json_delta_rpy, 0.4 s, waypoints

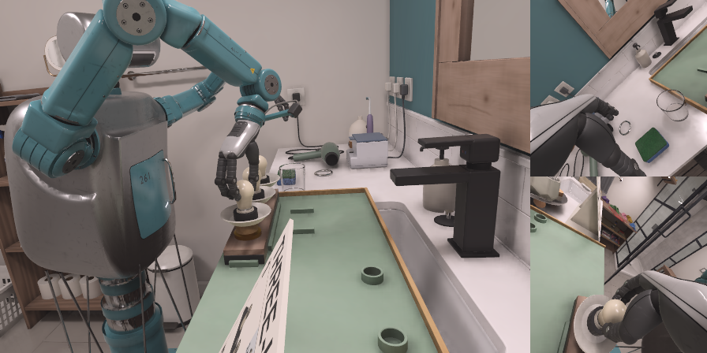R 424 -177 150, 0 0 -100, -53 -85 0, 38, tips 15 20 124, 24 73 125, 7 73 125. L 428 333 226, 0 0 -100, -100 0 0, 96, tips 15 12 123, 21 -106 124, 4 -106 125. Base. Camera 567 -836 368, -14 95 -28, 99 11 -9

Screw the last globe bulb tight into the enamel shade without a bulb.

{"right": {"position": {"x": 0.1, "y": 0.0, "z": 0.9}, "rotation": {"roll": 0.0, "pitch": -0.1, "yaw": 19.8}, "grip": 0.45, "thumb": {"thumb_x": -0.2, "thumb_y": -3.1, "thumb_z": 0.2}, "index": {"index_x": 0.2, "index_y": 3.3, "index_z": 0.2}, "middle": {"middle_x": -0.1, "middle_y": 3.3, "middle_z": 0.4}}, "left": {"position": {"x": -0.1, "y": 0.0, "z": -0.1}}}
